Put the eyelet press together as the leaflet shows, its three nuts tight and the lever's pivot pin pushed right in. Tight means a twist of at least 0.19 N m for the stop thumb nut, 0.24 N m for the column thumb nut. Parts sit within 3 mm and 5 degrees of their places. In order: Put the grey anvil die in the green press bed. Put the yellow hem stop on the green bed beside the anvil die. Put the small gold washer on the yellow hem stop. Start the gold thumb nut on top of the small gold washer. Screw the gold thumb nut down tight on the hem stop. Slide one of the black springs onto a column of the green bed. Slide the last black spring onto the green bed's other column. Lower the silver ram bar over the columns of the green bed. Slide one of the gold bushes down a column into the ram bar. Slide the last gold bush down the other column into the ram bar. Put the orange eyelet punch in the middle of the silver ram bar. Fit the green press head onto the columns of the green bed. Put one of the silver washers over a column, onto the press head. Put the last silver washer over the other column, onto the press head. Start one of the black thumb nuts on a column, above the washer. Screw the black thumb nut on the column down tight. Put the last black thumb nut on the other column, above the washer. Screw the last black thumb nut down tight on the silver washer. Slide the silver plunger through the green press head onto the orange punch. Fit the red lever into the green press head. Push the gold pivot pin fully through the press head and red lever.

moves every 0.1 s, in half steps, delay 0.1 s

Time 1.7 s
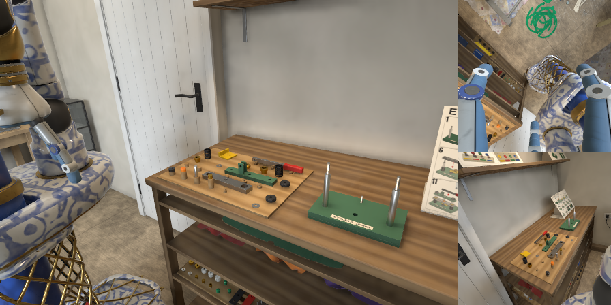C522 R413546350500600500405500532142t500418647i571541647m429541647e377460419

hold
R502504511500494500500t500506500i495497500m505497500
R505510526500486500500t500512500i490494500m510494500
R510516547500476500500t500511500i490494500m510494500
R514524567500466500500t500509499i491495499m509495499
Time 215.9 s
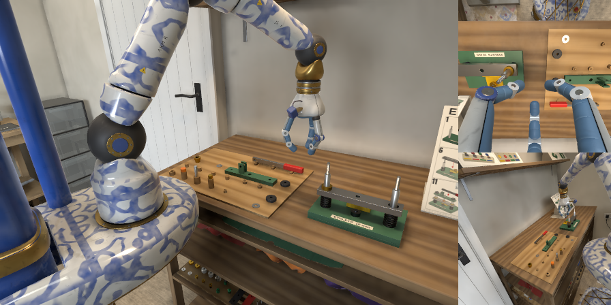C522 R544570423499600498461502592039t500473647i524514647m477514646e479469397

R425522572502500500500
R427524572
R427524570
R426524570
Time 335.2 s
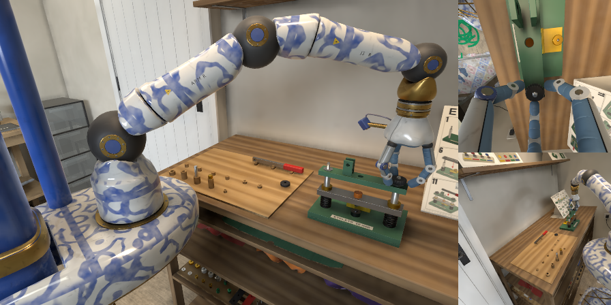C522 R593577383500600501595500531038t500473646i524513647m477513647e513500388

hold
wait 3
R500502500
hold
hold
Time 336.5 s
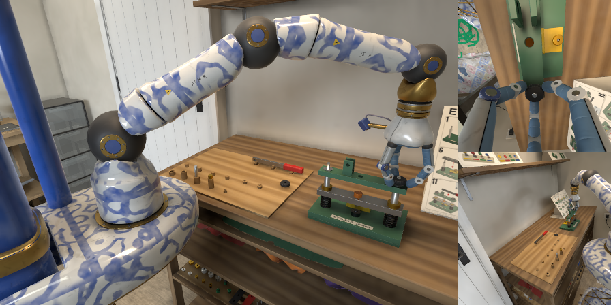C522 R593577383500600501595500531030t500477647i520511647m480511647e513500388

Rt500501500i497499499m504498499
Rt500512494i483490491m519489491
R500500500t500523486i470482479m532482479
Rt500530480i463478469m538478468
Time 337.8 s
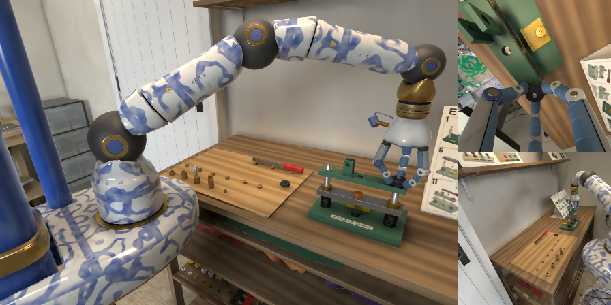C522 R593577383500600501595500468023t500481646i517511646m484512646e512501393

R498496500500594502500m534476471
R498498500500592500500
R498496500500582500500
R498496500500564500500
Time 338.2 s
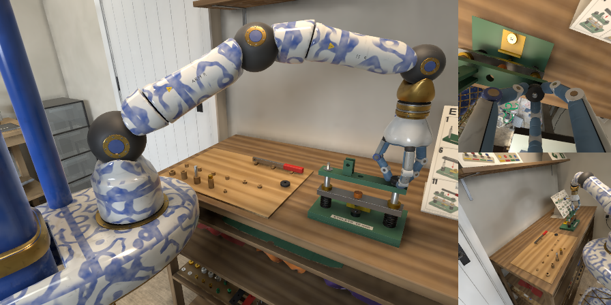C522 R593577383500600500558500419023t500481646i517510646m484511646e513502395

R498496500500550500500
R498496500500546500500
R498496500500546500500
R498496500500544500500
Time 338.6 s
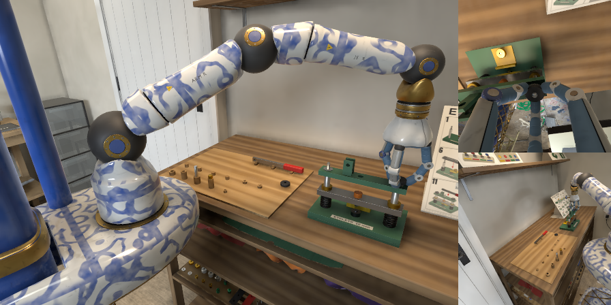C522 R593577383500600500519500402023t500481646i517510646m484511646e513503396

R498496500500544500500
R498496500500546500500i463480470m533475471
R498496500500546500500
R498496500500546500500
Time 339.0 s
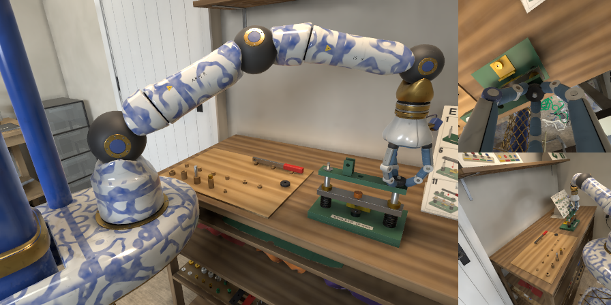C522 R593577383501600500484500401023t500481646i518509646m484511646e513504397

R498496500500546500500
R498496500500546500500
R500496500502546500500m531474472
R500496498500546500500e504510509
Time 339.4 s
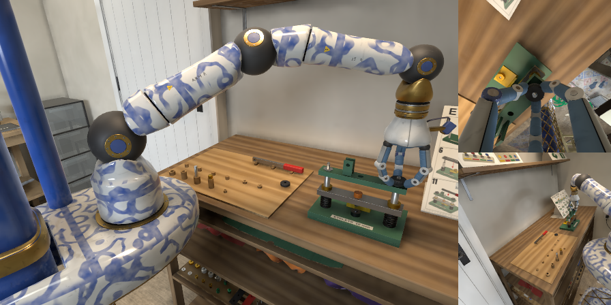C522 R593577383501600500448500415023t500480646i519508646m485512646e513505399

R500496498500540500500
R500498500500528500500i462483471m530472472
R500496498500518500500
R500496498500516500500
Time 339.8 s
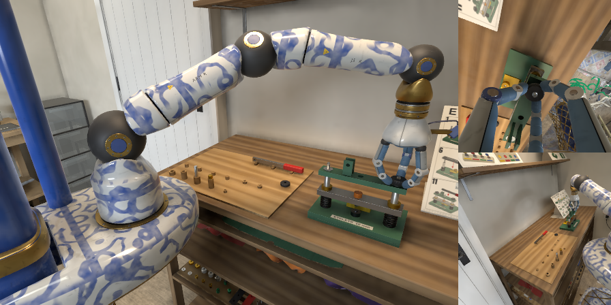C522 R592577384500600500428500430024t500480646i519507646m485512646e513506400

R500496498500516500500t501530482i460485471m529471472
R500496498500516500500
R501498496500518500500t501529482i459485470m530476473
R499498496500518500500
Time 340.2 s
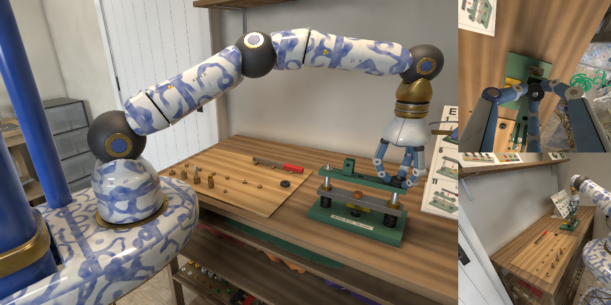C522 R593577384500600500422500437023t500481646i520508646m483506646e513506401

R499498496500516500500t501529482m532480474
R499498496500516500500
R499498496500518500500
R499498496500518500500
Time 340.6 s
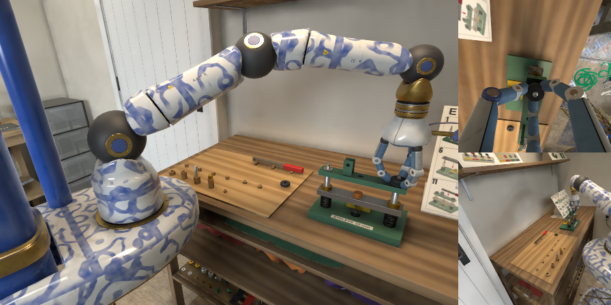C522 R593577384500600500414500448023t500481646i520507646m484506645e513507401

R500500500500494500500t501529482i458487470m531480475
R500500498500488500500
R498498498
hold
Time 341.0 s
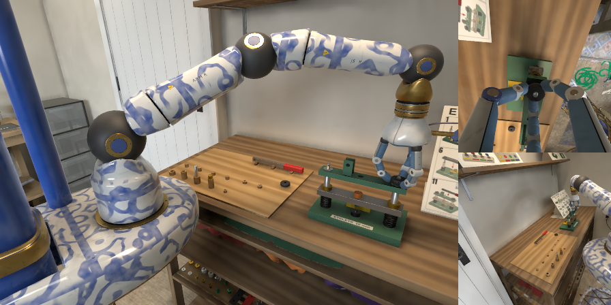C522 R593577384500600500415500447023t500481646i520508646m484506646e513507401

hold
R498498498500514500500t501529482i458486469m532481475
R498498498500526500500t501529482
R498498498500528500500t501529482m531481475
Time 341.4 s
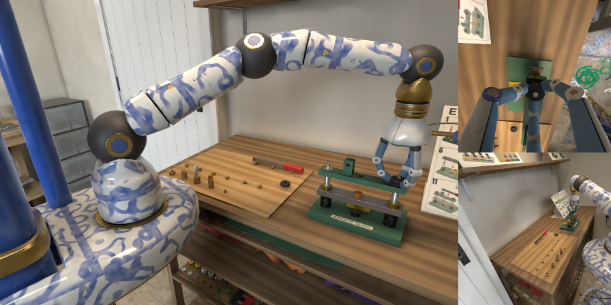C522 R593577384500600499411500454023t500481646i521507646m485508646e513507401

R498498498500528500500t501529482
R498498500500498500500t501529482
R498498498500488500500t502528482i455489468
Rt502528482m529479476
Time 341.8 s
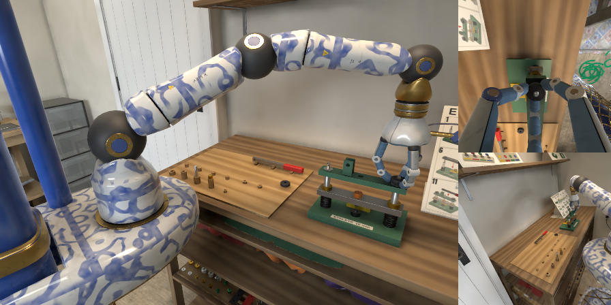C522 R593577384500600499410500457023t500481645i521507647m485508645e513507401

Rt502528482
Rt502528483
Rt502526485i458486470m528481479
Rt501512494i479494490m514491492
Rt500499500i499500500m500500501
Ri500501500m499500500
Rt500499500i500501500m499500500
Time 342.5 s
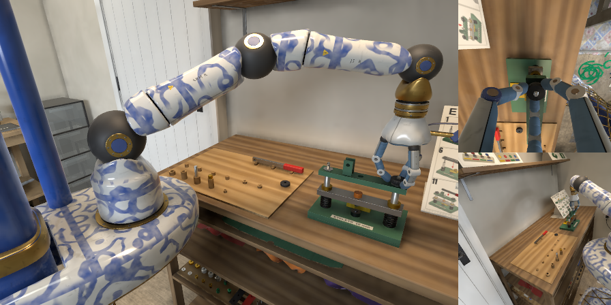C522 R593577384500600499409500458027t500479646i523507647m484509647e513507401

Rt500499499i500502500m499500499
Rt500498499i502503499m497501499
R500500500t500495500i502504500m494504500
Rt500494501i501504500m494504501
Rt500496501i499503500
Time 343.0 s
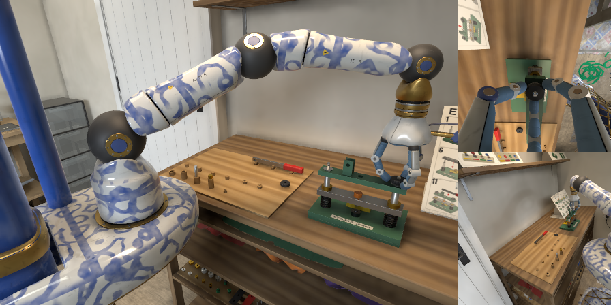C522 R593577384500600499409500458035t500475646i525511647m479511646e513507401

Rt500500501
Rt500501500
hold
R500486500
R500468500
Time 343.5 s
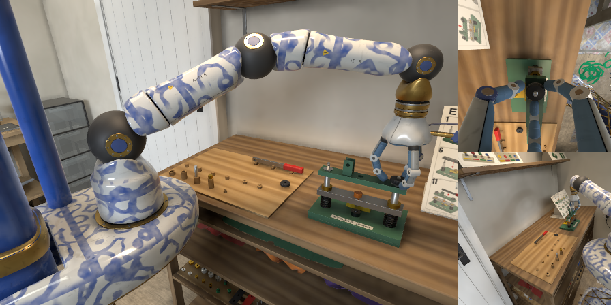C522 R593577384500600499409500458038t500473646i524513647m476513647e513507401

R498456510500492500500
R496450526500480500500
R489466553500460500500
R483490580500440500500
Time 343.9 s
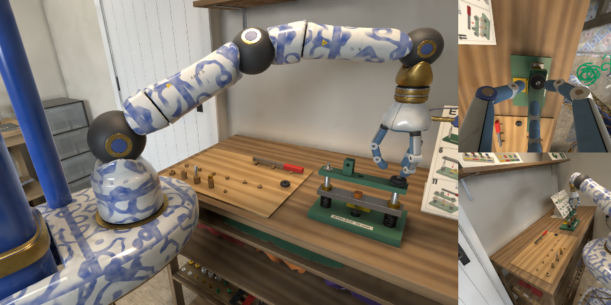C522 R592567388501600499414500448038t500473646i524513647m476513647e510503402

R478504593500430502500
R476510593500428502500
R469520587502428500500
R460536579502426500500
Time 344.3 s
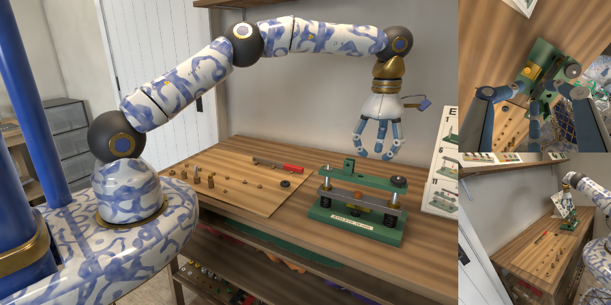C522 R587569408500600499452499412038t500473646i524513647m476513647e505499411

R453544574500426500500
R448546571500428500500e464486543
R442546567500428500500e461484537
R439546563500426500500e463480527
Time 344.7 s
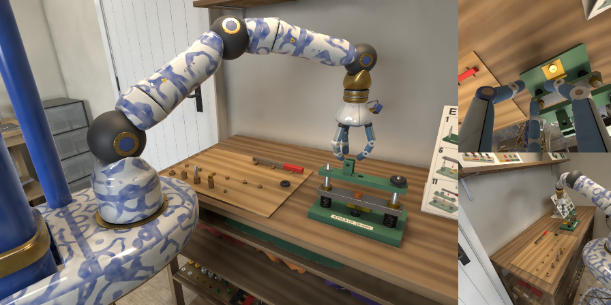C522 R576579424500600500506500400038t500473646i524513647m476513647e496496420

R433544555500426500500
R426546549500428502500
R421548542500428502500
R418548538502430500500
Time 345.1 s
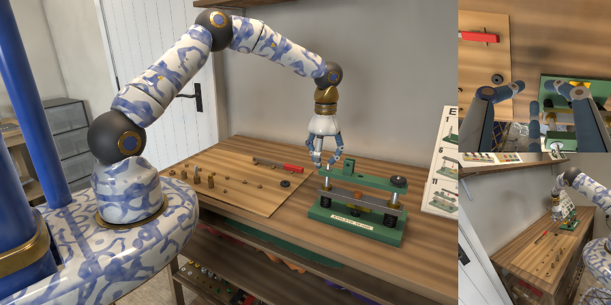C522 R563588435500600499553499415038t500473646i524513647m476513647e490492423

R419546532502436500500
R427544525500444500500
R443536518500456502500
R458526513500468502500
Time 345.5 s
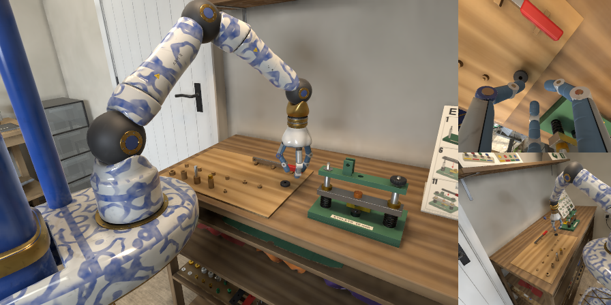C522 R544600442500600500589500454038t500473646i524513647m476513647e482486424

R476514507500482500500
hold
hold
R502514498t500499500i501501500m499501500
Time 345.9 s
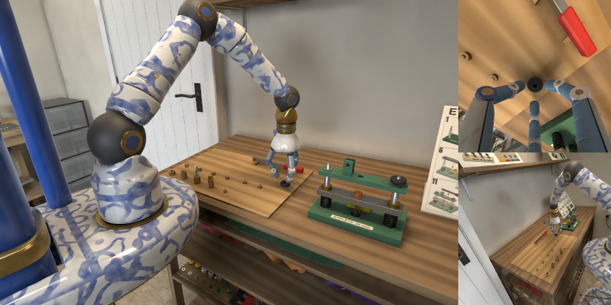C522 R540602444500600500594500465038t500473646i524513647m476513647e482486424

R502526498502500502500t500497500i502502500m498501500
R502530500m498501500
R502526498i501501500
R500516500
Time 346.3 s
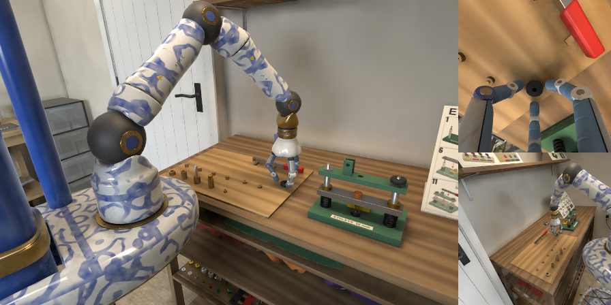C522 R540608444499600500594501465043t500470646i525515647m475514647e485489425

hold
hold
hold
Rt500505500i496497500m505497500
hold
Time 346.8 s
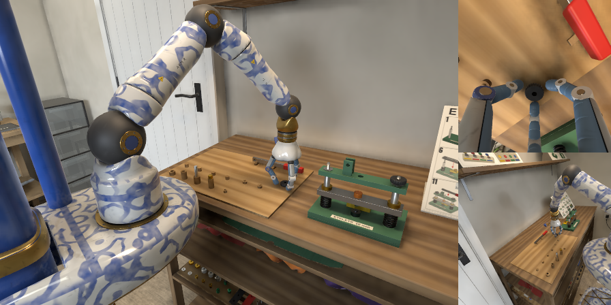C522 R540609444499600500594501465043t500470646i525515647m474515647e485490426

Rt500505500i496497500m505497500
Rt500505500i495497500m505497500
Rt500505500i495498500m505497500
Rt500505500i495498500m505497500
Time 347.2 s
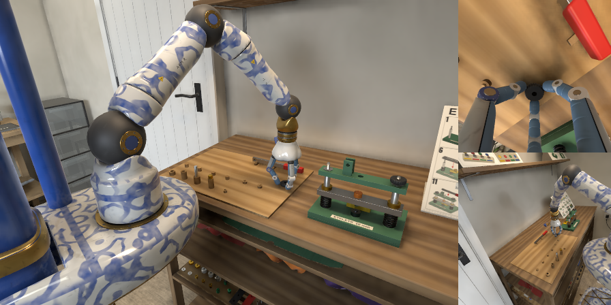C522 R540609444499600500594501465029t500477647i520511647m481511647e485489426

Rt500502499i496498498m504498498
Rt500508497i489494495m511494494
Rt500513493i483490490m518490489
Rt500515493i481489489m520489489
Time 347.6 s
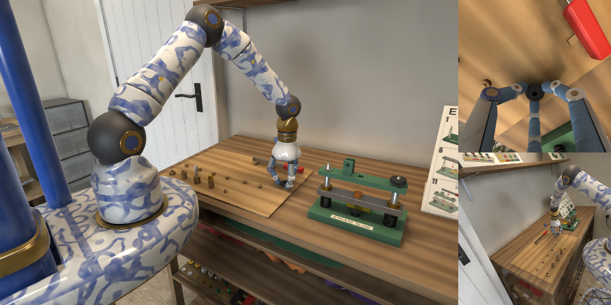C522 R540609444499600500594501465026t500479647i518510647m482510647e485490426

hold
hold
R500490498500498500500
R501472496500496500500t500512495i484492492m516491492
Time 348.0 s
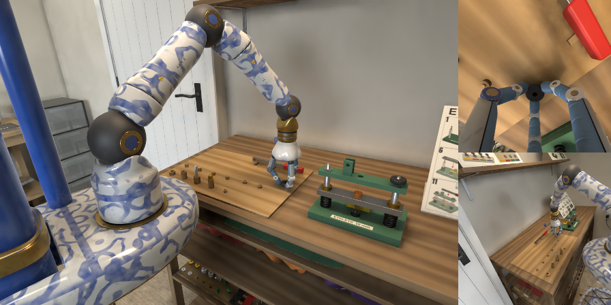C522 R540609443499600500594501465025t500479646i518510646m483510646e485489425

R504450491500486500500t500509496i487494494m513492493
R510432482500468500500
R517428471500450500500t500510496i486493493m514491493
R522432464500436498500t500512495i484492492m516491492
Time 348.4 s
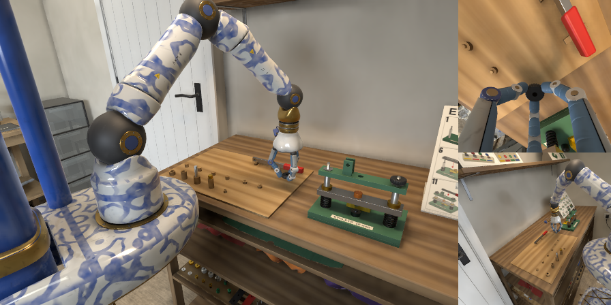C522 R542597441499600501598501482025t500479646i518510646m482510646e482482418

R523436460500430498500t500514494i483490491m518490490
R523438460498428500500i482490490m519490489
R525438460498428500500
R525438460500428500500
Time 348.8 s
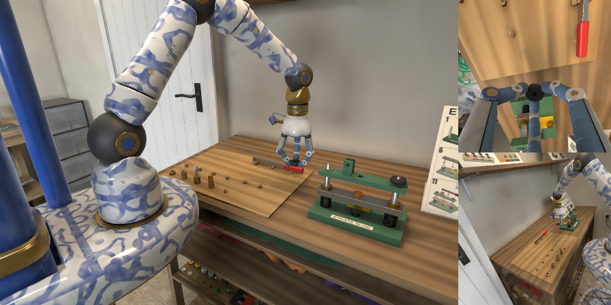C522 R547583432500600500594500535025t500479646i518510646m483510646e482475408

R523440458500426500500
R523442458498426500500
R523452460498428500500
R525464460500428500500
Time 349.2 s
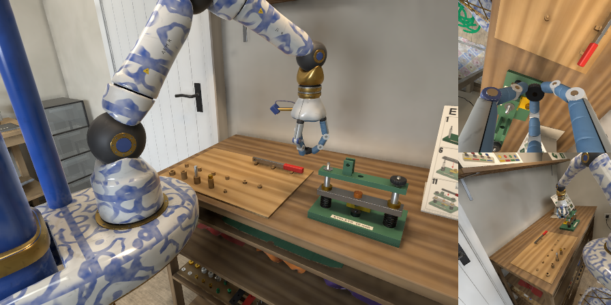C522 R552570423501600500561500579025t500479646i518510646m483510646e482472399

R525478458500428500500
R523490458498428500500
R521500460498430500500
R520508463500434500500e517506485
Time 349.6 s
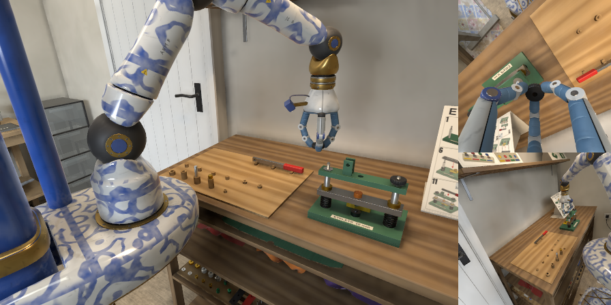C522 R557566415500600500517500599025t500479646i518510646m483510646e484472394

R517512469500444500500
R513510478498458500500
R509508486498476500500
R504504493500490500500
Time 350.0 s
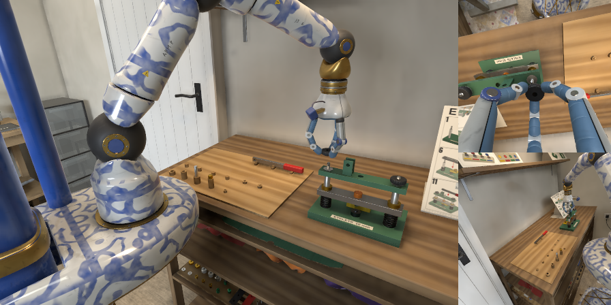C522 R560568408500600499475501597025t500479646i518510646m483510646e488473391

hold
hold
hold
R500504500
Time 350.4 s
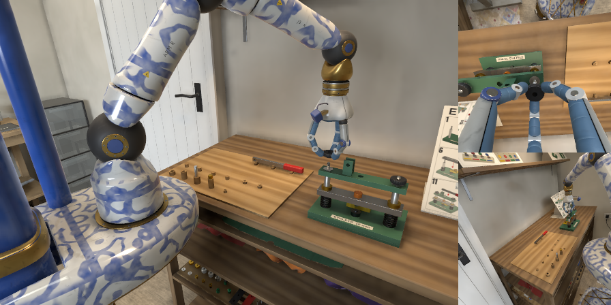C522 R561568407500600499470501595025t500479646i518510646m483510646e488473391

R500508500
R500510500t500514493i481491490m518489490
R500508500
R500508500
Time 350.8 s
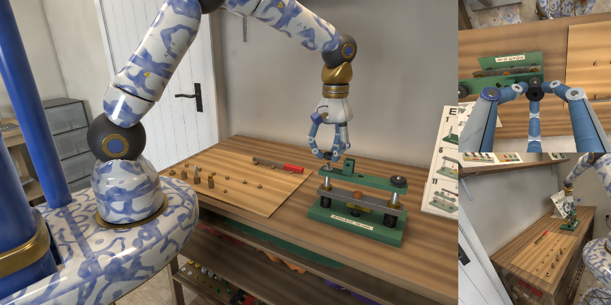C522 R561570407500600499470501595025t500479646i518510646m483510646e489474391

R500510500
R500510500
R498508500
R498506500
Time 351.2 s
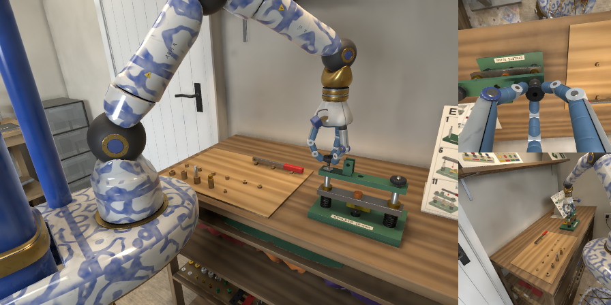C522 R561572407500600499470500595025t500480646i518510646m482510646e490474391

R500506500
R500508500
R500510500
R500508500
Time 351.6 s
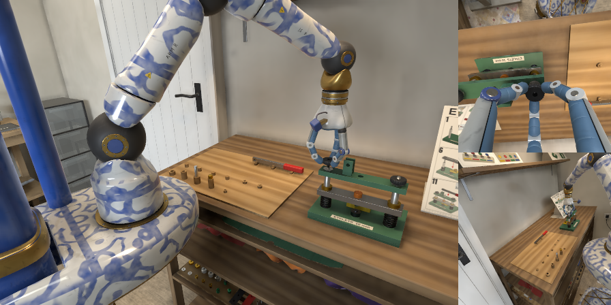C522 R561574407500600499470501595025t500480646i518510646m482510646e490475391

R500506500
R500506500
R500506500
Rt500514494i482489490m519490490
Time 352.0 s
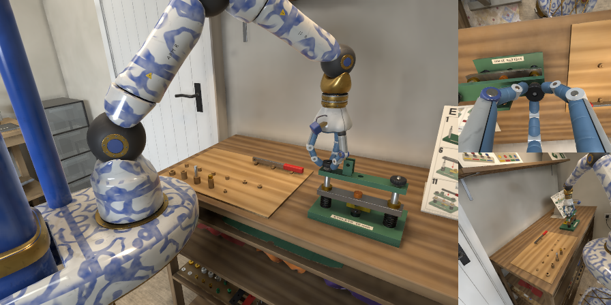C522 R561576407500600499470501595025t500479646i518510646m482509646e491475391

R500500500
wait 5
R500500502500546500500
R500500502500592500500
R498500500500608500500
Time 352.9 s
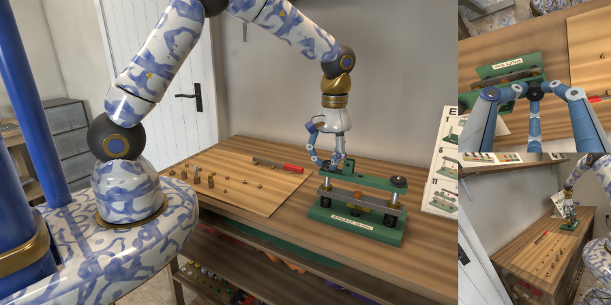C522 R561576407500600499504501600025t500479646i519508646m483511646e490475393

R498500500500602500500
R498500500500564500500i480492490m518488490
R500500500500522500500
R500500500
